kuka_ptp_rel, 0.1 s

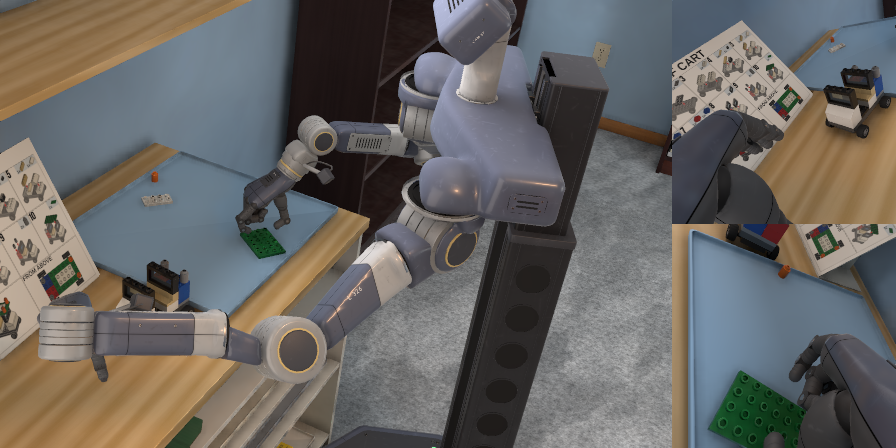R joints 97 52 -104 121 55 -61 -6, 383 -228 41, 1 1 -100, 85 52 2, 33, tips 16 14 109, 16 80 110, 7 43 75, -10 40 66, -21 39 60. L joints 42 74 -38 33 90 -101 -67, 582 336 171, -11 -34 -94, -50 83 -24, 96, tips 15 12 123, 21 -106 124, 4 -106 125, -13 -107 122, -28 -104 102. Torso joints 488. Base. Camera 258 1388 1098, -1 -85 -53, -99 -5 11

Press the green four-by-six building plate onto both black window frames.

R: PTP_REL {A1 0.25, A2 0.03, A3 -0.16, A4 0.13, A5 -0.02, A6 0.05, A7 -0.19}
R: GRIP(33.4)
